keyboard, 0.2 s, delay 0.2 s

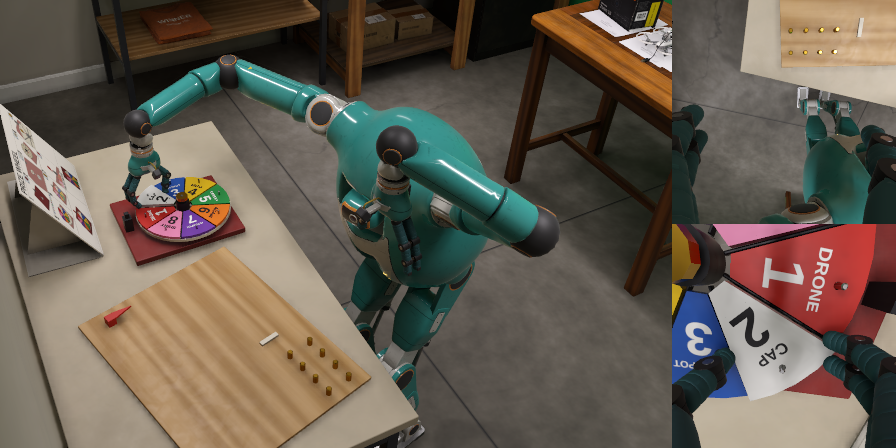R -478 1361 1626, -1 100 -3, -75 -2 -66, 74, tips 0 -50 146, 12 40 147, -12 41 147. L 127 1015 1082, 0 100 0, -61 0 79, 126, tips 0 75 145, 12 -74 147, -12 -74 147. Base. Camera 1426, 2 67 75, 100 -3 0

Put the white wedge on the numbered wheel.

R> thumb 0 -5 0 index 0 4 0 middle 0 5 0
